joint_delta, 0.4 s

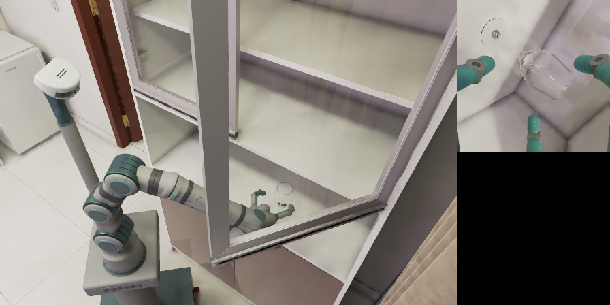R joints 16 4 20 97 75 56 -109, 635 35 167, 59 66 -47, 31 35 88, 120, tips 0 -69 179, 61 36 179, -60 35 179. Camera 337 -738 1269, 11 71 -70, 99 -16 -1

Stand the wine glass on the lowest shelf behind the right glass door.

R445555508451530450498487t500506500i494496500m506496500
